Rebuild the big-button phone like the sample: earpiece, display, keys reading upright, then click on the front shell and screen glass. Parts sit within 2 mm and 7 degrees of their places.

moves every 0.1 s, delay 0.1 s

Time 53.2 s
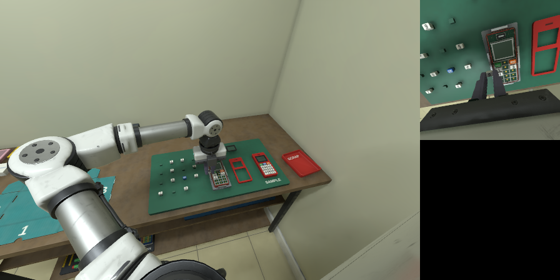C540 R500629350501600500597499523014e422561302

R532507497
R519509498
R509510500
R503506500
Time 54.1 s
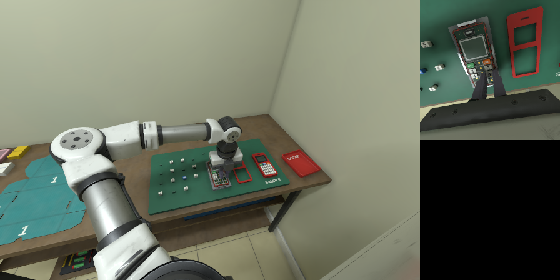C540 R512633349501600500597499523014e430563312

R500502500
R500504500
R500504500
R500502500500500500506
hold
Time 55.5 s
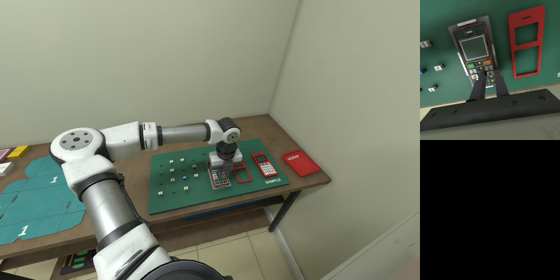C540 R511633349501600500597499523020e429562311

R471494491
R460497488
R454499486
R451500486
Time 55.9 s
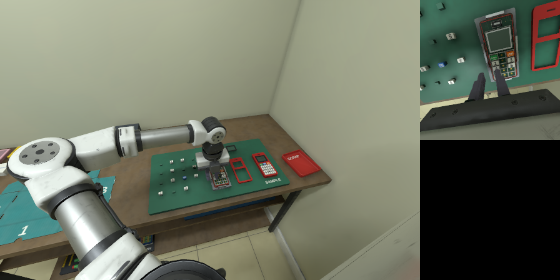C540 R495631344501600500597499523023e418561297

R450500485
R451500485
R451500485
R451500485
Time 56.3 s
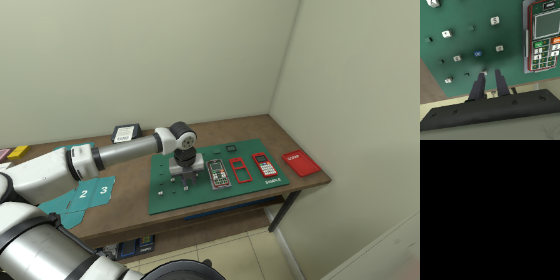C540 R476631338501600500597499523023e409562281

R452500485
R457502487
R465505490
R478508494
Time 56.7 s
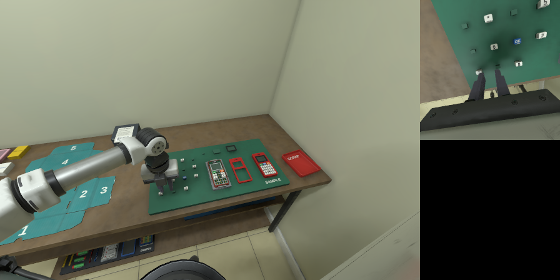C540 R456632333501600500597499523023e403563261

R489509497
R496506499
hold
hold
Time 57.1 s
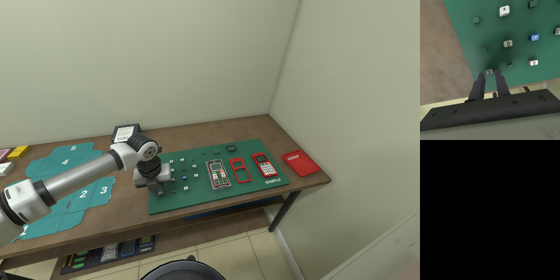C540 R452635331501600500597499523023e402565256

R500504500
R500507500
R500506500
R500503500
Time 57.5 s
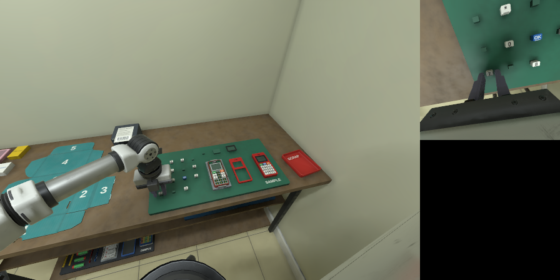C540 R452637331501600500597499523023e402566256

hold
hold
R500500500500500500489
hold
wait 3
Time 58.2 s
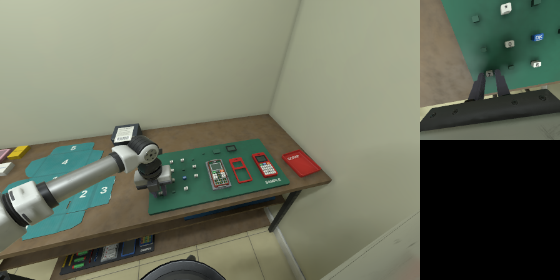C540 R452637331501600500597499523014e402566256

hold
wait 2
R500495500
R501489500
R508484502
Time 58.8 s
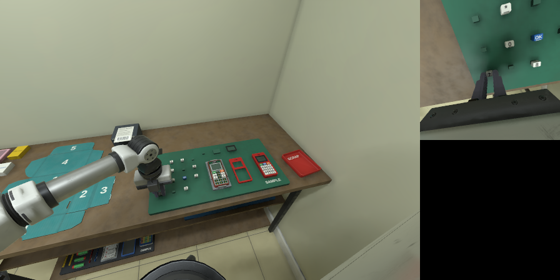C540 R452636331501600500597499523014e402566256

R518482505
R532487508
R542493511
R547498512
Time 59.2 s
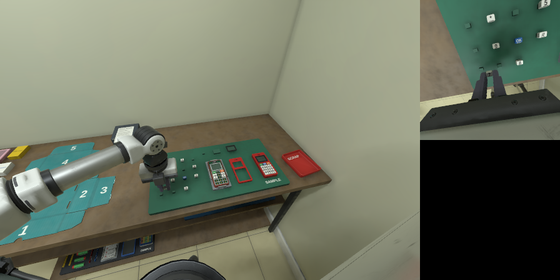C540 R462629334501600500597499523014e405561267

R548500512
R548500511
R548500512
R547500512
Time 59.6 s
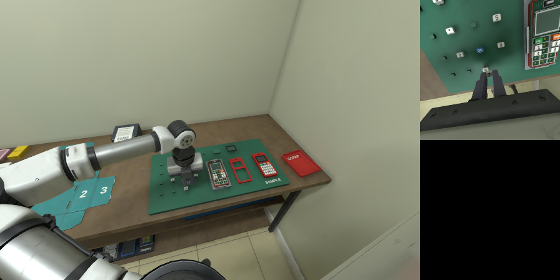C540 R483629339501600500597499523014e412560287

R545501512
R539504510
R531508507
R519510504
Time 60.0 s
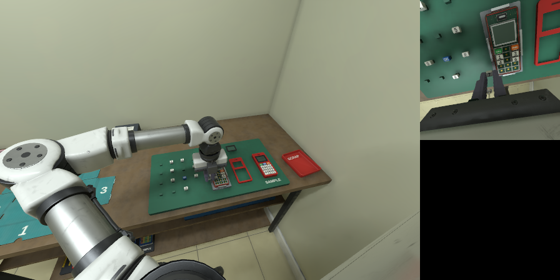C540 R501630343501600500597499523014e422560303

R508510502
hold
R500502500
hold
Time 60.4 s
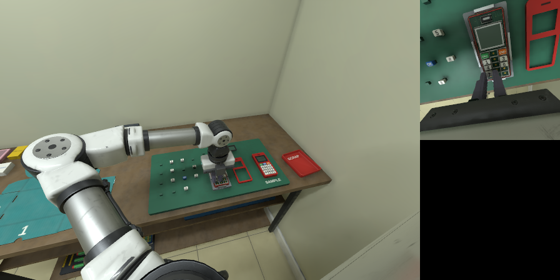C540 R505633344501600500597499523014e424561305

hold
R500502500
R500504500
R500504500
R500502500500500500506
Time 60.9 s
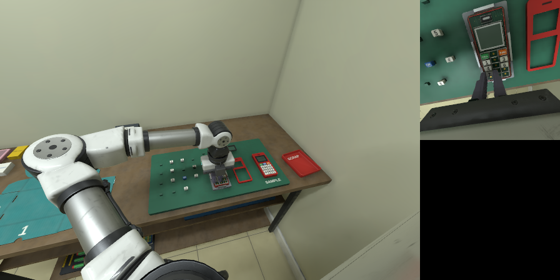C540 R505635344501600500597499523014e424562305

hold
hold
hold
hold
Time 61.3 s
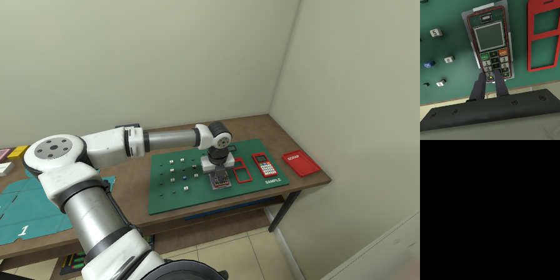C540 R505635344501600500597499523020e424562305

hold
R499496501
R497491503500500500503
R488490509
R478493516
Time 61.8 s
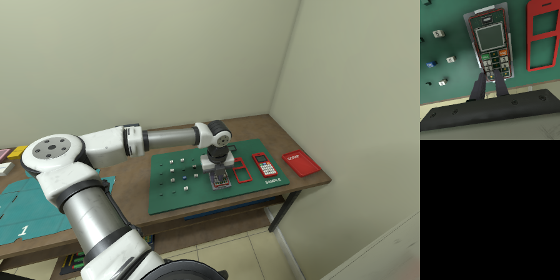C540 R504632345501600500597499523020e423561304

R469497523
R464499527
R461500529
R460500530
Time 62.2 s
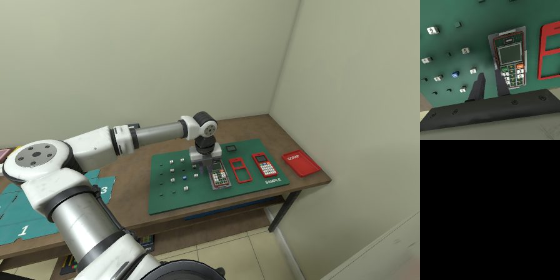C540 R490631356501600500597499523023e419563299

R460500530
R462501528
R467503525
R474505520
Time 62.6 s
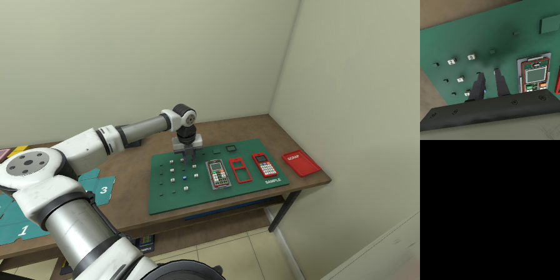C540 R475631367501600500597499523023e417565297

R484508512
R493509506
R498505502
hold
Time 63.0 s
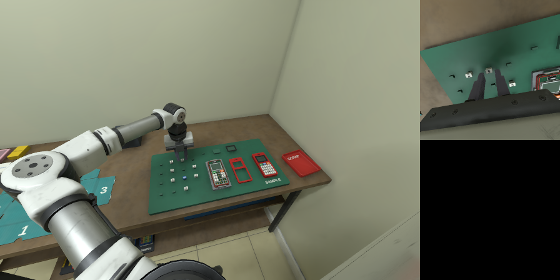C540 R467634373501600500597499523023e417567298

R500500500
hold
R500501500
R500503500
R500506500
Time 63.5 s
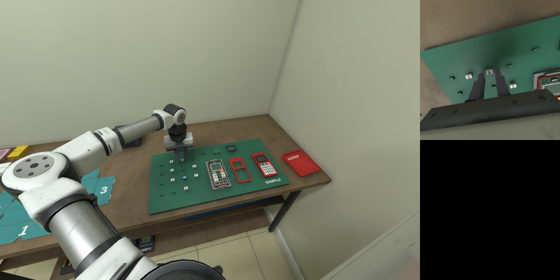C540 R467635373501600500597499523023e417567298

R500506500
R500504500
hold
hold
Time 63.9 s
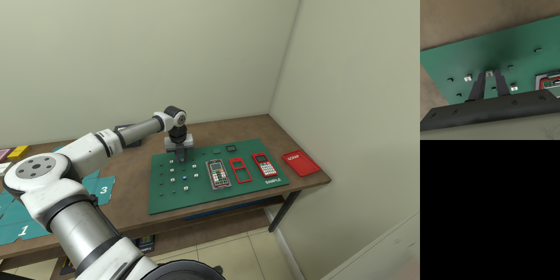C540 R467637373501600500597499523023e417568298

R500500500500500500489
hold
hold
hold
hold
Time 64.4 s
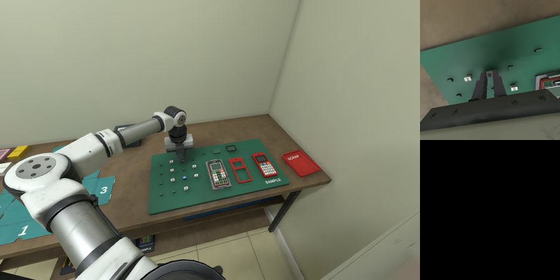C540 R467637373501600500597499523014e417568298

hold
R500495500
R501489499
R507484495
R516482491
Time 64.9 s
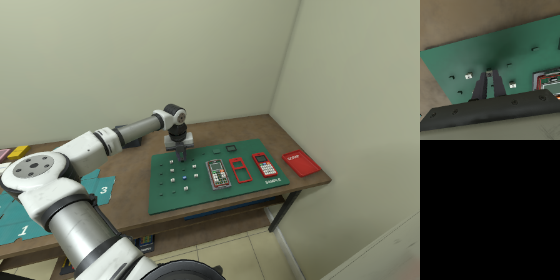C540 R468633372501600500597499523014e417566297

R527487485
R536494479
R541497477
R542499476
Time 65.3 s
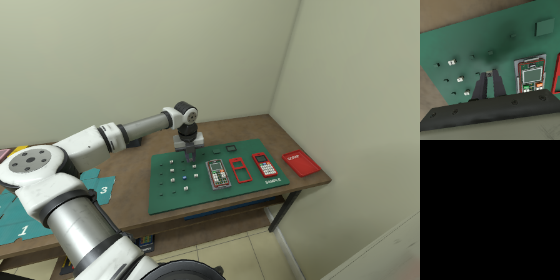C540 R480629365501600500597499523014e418563298

R542500476e512491512
R542500476e514491514
R542500476e516494516
R540501477500500500500e517497517
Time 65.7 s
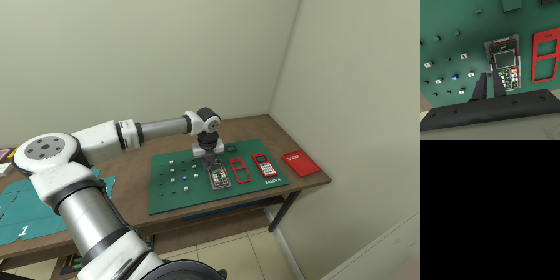C540 R501629353501600500597499523014e425559305

R534505480
R527508484
R516510490
R507509496
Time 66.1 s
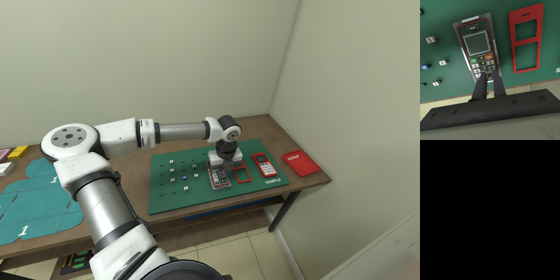C540 R512632346500600500597500523014e430559311

R502506499
hold
hold
hold
R500502500
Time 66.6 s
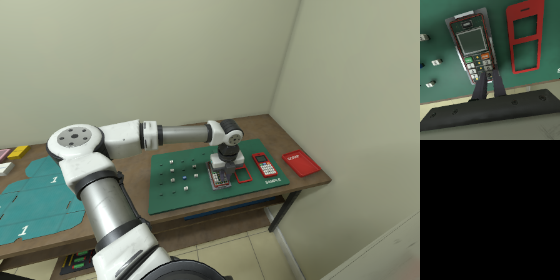C540 R513634346501600500597499523014e430560311

R500504500
hold
R500502500500500500506
hold
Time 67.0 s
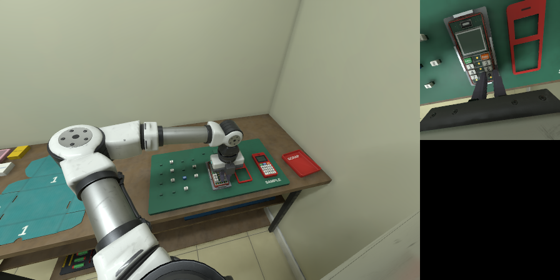C540 R513635346501600500597499523014e430561311

hold
hold
hold
hold
R498495501
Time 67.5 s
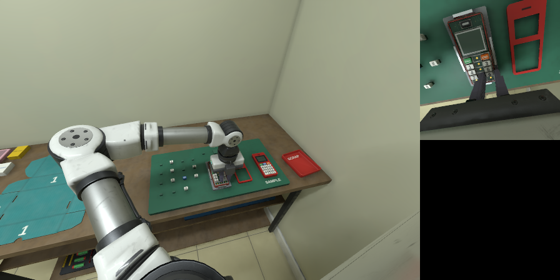C540 R513635346501600500597499523020e430561311

R493490502500500500503
R480490504
R467493507
R456497510
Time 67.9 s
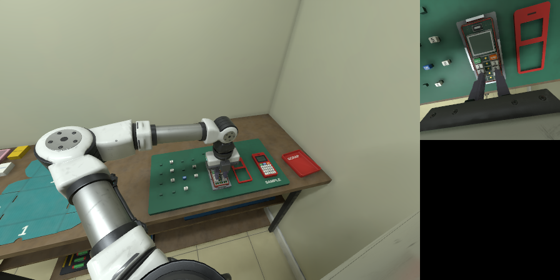C540 R507632347501600500597499523023e428560308

R449500511
R446500511
R446500511
R446500512
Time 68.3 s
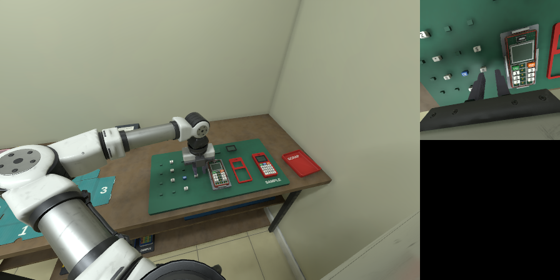C540 R485631352501600500597499523023e417561296

R447501512499500500500
R452503510
R461505508
R475507505
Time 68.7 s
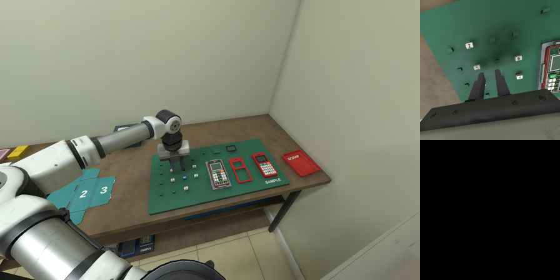C540 R463632357501600499597499523023e411563285

R487509503
R495506501
R499502500
hold
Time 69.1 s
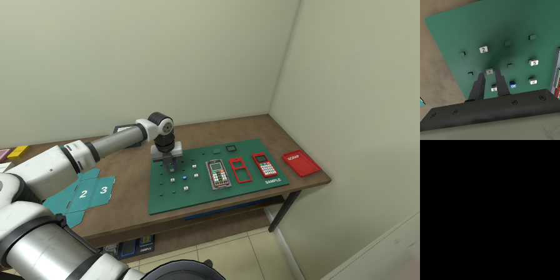C540 R458635358501600499597499523023e409565283

hold
R500504501
R500507501501500500500
R500506500
R500503500
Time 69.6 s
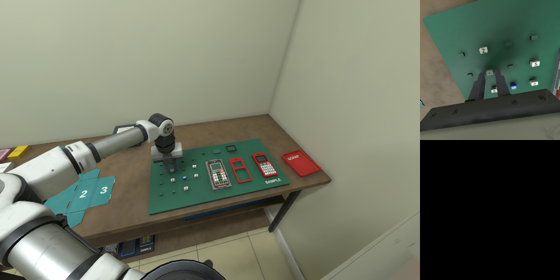C540 R458636359501600500597499523023e409566283

R500501500
hold
R500500500500500500489
hold
hold
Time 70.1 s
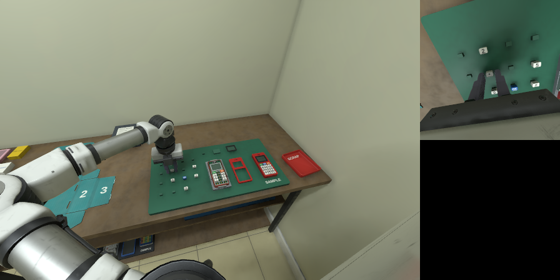C540 R458637358501600500597499523023e409566283

hold
hold
hold
R500494500
R502488499
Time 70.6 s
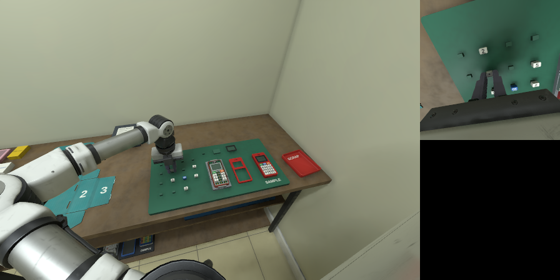C540 R458637358501600500597499523014e409566283

R512483496
R524482492
R536487487
R545494484
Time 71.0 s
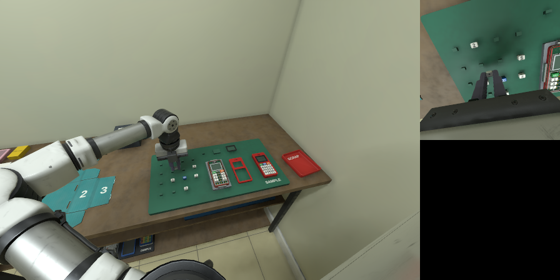C540 R465630356501600500597499523014e410562283

R550499482
R551500482
R551500482
R550500482
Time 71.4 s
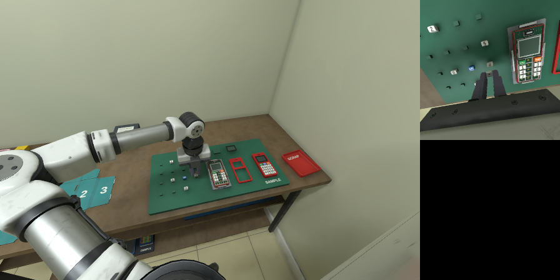C540 R489629347501600500597499523014e417559294

R544503484
R535507487
R522510492
R510511497
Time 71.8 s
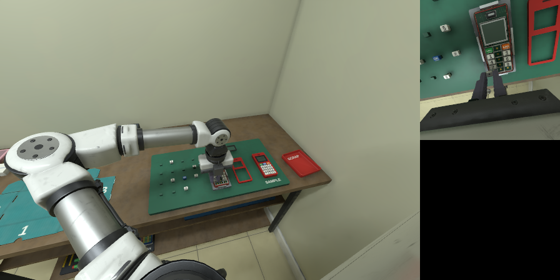C540 R505632341501600500597499523014e423559303

R503507500
hold
R500500500
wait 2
R500502500
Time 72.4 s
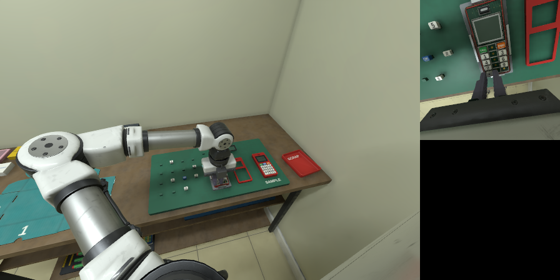C540 R506633341501600500597499523014e424560304

R499504500
R499504500
R500502500500500500506
hold
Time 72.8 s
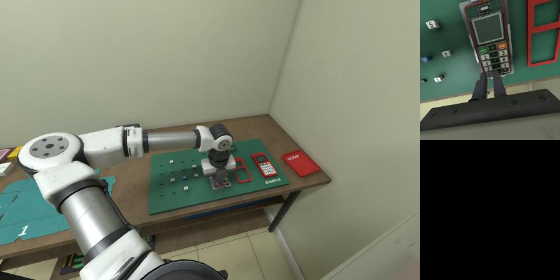C540 R505635341501600500597499523014e424560304

hold
hold
hold
hold
R499496500
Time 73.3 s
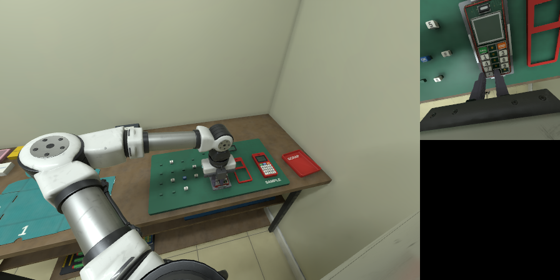C540 R506635341501600500597499523020e424560304

R496492502500500500503
R488491506
R478493511
R468497515
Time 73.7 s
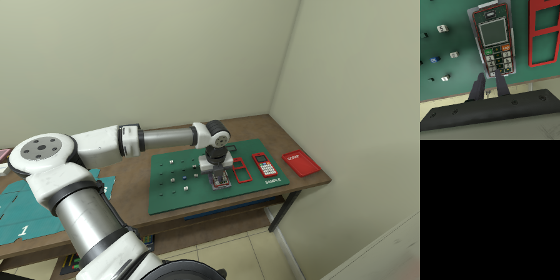C540 R502632343501600500597499523023e422559302

R463500517
R466503516
R473505513
R483507508
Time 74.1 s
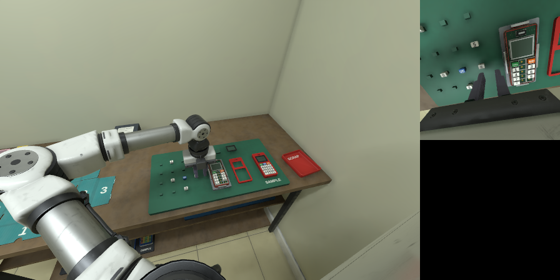C540 R486632351501600500597499523023e416561294

R492508503
R498506501
hold
hold
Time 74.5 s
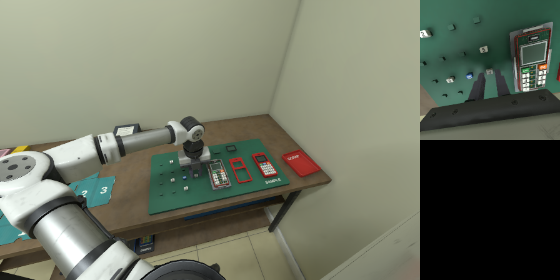C540 R484635351501600500597499523023e415563293

hold
R500503500
R500506500
R500506500
R500503500
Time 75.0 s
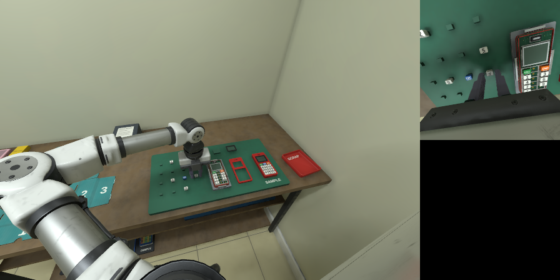C540 R484636351501600500597499523023e415563294

hold
R501500500500500500489
hold
R500500500
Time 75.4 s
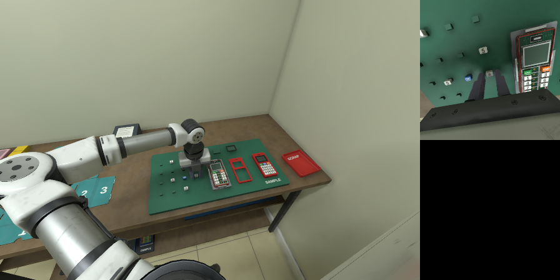C540 R484637351501600500597499523023e415564294

hold
hold
hold
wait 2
R500495500
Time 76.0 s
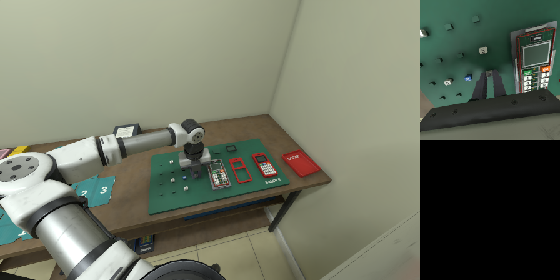C540 R484637351501600500597499523014e415564294

R501490500
R507485498
R516482495
R529486492
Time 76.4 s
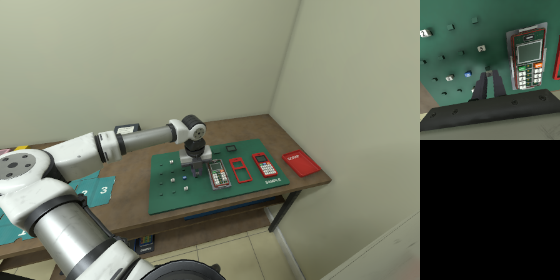C540 R486632351501600500597499523014e416562294

R539493489
R544498488
R544501488
R537504489
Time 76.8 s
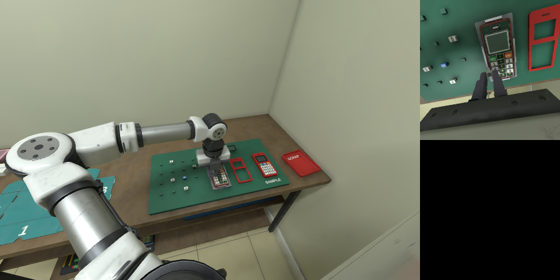C540 R506629345501600500597499523014e425558305

R528507492
R517510495
R507510498
R502506500
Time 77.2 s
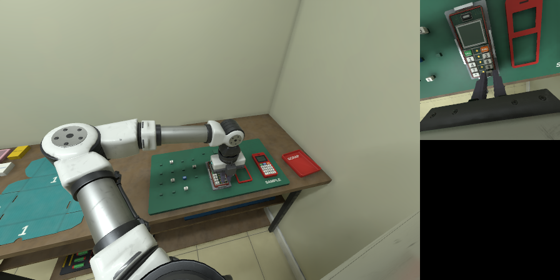C540 R514633343501600500597499523014e430559310

hold
hold
hold
R499502500
R500504500
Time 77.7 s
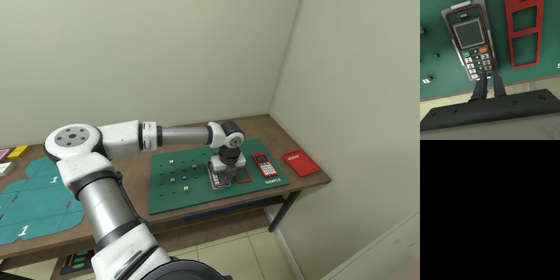C540 R514634343501600500597499523014e430560311

R500504500
R500502500500500500506
hold
R500501500
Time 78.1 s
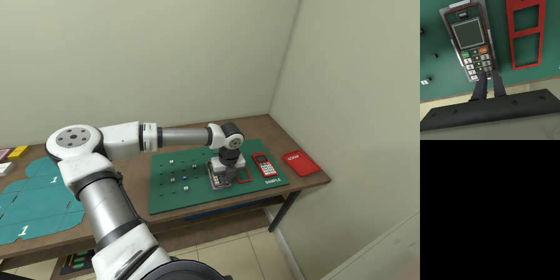C540 R514635343501600500597499523014e430560311

hold
hold
hold
R498495500
R494490501500500500503
